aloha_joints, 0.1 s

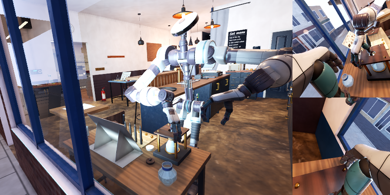R joints 60 18 -76 105 32 -69 37, 550 200 896, -1 0 -100, 71 71 -1, 100, tips 21 -2 153, 34 118 155, 9 118 154. L joints 35 84 -37 104 129 -48 -66, 562 431 1051, 13 -23 -96, -47 84 -26, 68, tips 21 -14 153, 34 -102 155, 9 -102 154. Torso joints 554. Base. Camera 1310 658 1338, -73 -65 -22, -65 76 -6
[0.618, 1.467, -0.640, 1.807, 2.254, -0.838, -1.148, 0.57, 0.021, -0.014, 0.153, 0.034, -0.102, 0.155, 0.009, -0.102, 0.154, 1.052, 0.309, -1.332, 1.834, 0.558, -1.199, 0.648, 0.84, 0.021, -0.002, 0.153, 0.034, 0.118, 0.155, 0.009, 0.118, 0.154, 0.554, 0.000, 0.000, 0.000]

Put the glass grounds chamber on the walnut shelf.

[0.618, 1.467, -0.640, 1.807, 2.255, -0.838, -1.148, 0.57, 0.021, -0.014, 0.153, 0.034, -0.102, 0.155, 0.009, -0.102, 0.154, 1.063, 0.308, -1.322, 1.849, 0.571, -1.219, 0.650, 0.84, 0.022, -0.002, 0.153, 0.034, 0.119, 0.155, 0.009, 0.119, 0.154, 0.554, 0.000, 0.000, 0.000]
